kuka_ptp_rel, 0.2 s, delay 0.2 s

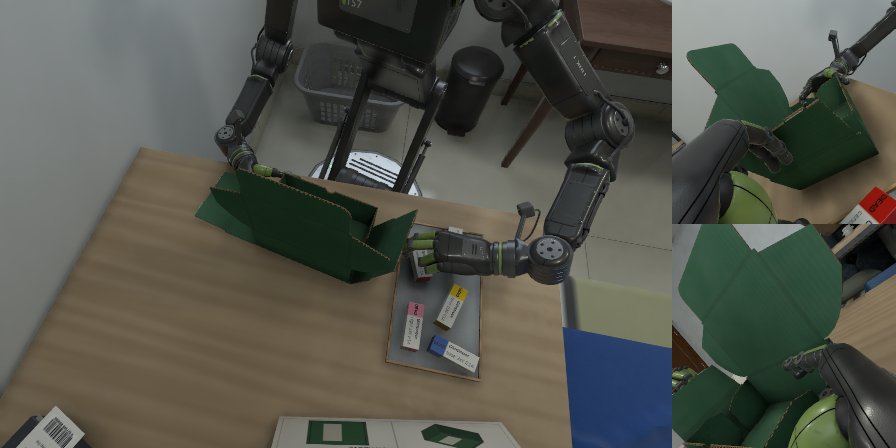R joints 3 14 -12 85 111 -51 -24, 431 -32 73, -12 99 -12, 96 15 23, 96, tips 15 -10 123, 24 106 124, 6 106 125, -10 40 66, -21 39 60. L joints 19 60 -23 83 128 -69 -86, 439 298 109, 14 -47 -87, -23 84 -49, 54, tips 15 -13 125, 24 -81 125, 6 -81 126, -9 -40 66, -21 -39 59. Torso joints 433. Base. Camera 778 271 798, -41 -20 -89, -48 88 2

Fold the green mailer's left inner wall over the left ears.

R: GRIP(85.1)
L: PTP_REL {A1 0.03, A2 0.09, A3 0.06, A4 0.14, A5 0.02, A6 -0.01, A7 0.15}
L: GRIP(56.9)
